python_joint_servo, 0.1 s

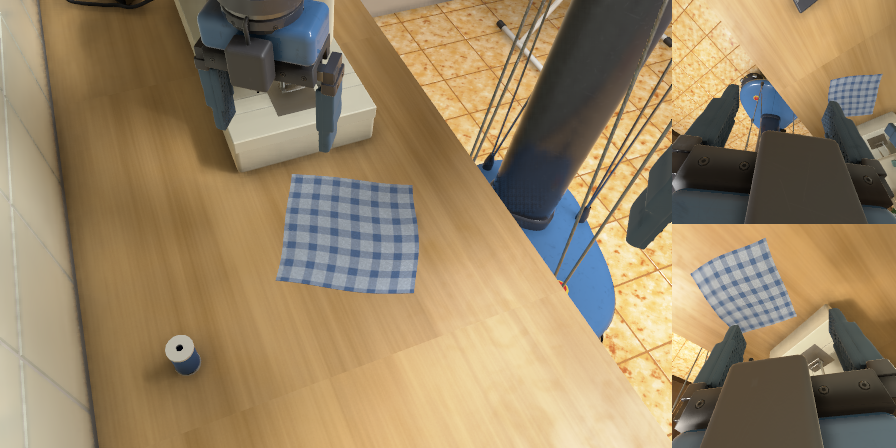R joints 14 20 89 1 -110 -22, 539 -328 167, -1 1 -100, 14 -99 -1, 94. L joints -20 47 68 0 -115 20, 640 11 308, 0 0 -100, 0 -100 0, 94. Torso joints 845. Camera 862 -135 535, -53 -21 -82, -40 92 3
right.servo_j([0.245, 0.357, 1.547, 0.011, -1.912, -0.381])
right.gripper.move(0.094)
left.servo_j([-0.352, 0.828, 1.181, -0.001, -2.008, 0.352])
left.gripper.move(0.094)
torso.move(0.845)

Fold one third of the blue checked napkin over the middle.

right.servo_j([0.197, 0.305, 1.531, 0.024, -1.844, -0.409])
left.servo_j([-0.353, 0.827, 1.184, -0.001, -2.010, 0.353])
